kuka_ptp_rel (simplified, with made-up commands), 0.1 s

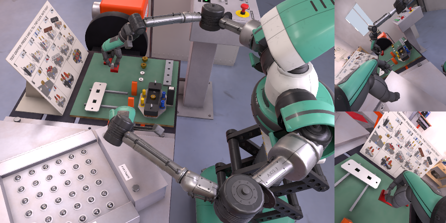R joints 92 50 -78 80 63 -64 37, 675 -280 120, 0 0 -100, 100 -5 0, 2, tips 14 33 124, 16 54 125, 6 44 64, -10 41 57, -22 41 52. L joints 100 47 -84 81 130 -68 -60, 560 116 178, 1 -21 -98, -4 98 -21, 67, tips 15 -6 125, 24 -88 126, 6 -88 125, -10 -40 66, -21 -39 59. Torso joints 200. Base. Camera 480 752 951, -4 -68 -73, -100 -2 7

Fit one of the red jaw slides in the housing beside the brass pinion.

R: PTP_REL {A1 -0.48, A2 1.53, A3 0.09, A4 5.82, A5 -1.61, A6 -1.85, A7 4.19}
R: GRIP(0.0)
L: PTP_REL {A1 0.01, A2 0.03, A3 0.00, A4 0.06, A5 -0.01, A6 0.02, A7 0.03}
L: GRIP(67.6)
